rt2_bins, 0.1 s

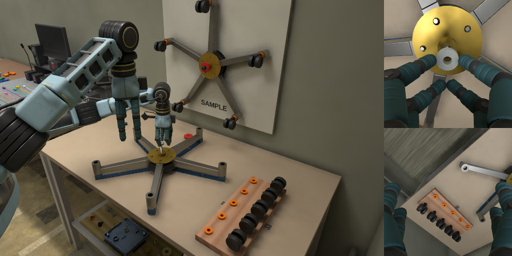R 474 35 398, 0 0 -100, 0 100 0, 112, tips 19 -66 131, 19 66 131, -19 66 131, -19 -66 131. L 589 369 135, 0 0 -100, 34 94 0, 25, tips 19 20 131, 19 -21 131, -19 -10 130, -19 6 130. Base. Camera 510 -621 715, 17 87 -46, 98 -20 -1

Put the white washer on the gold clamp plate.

0 128 128 128 128 128 128 0 128 128 128 128 128 128 128 128 128 128 128 128 128 127 126 128 128 128 231 128 128 128 128 128 128 128 128 128 128 128 128 128 128 128
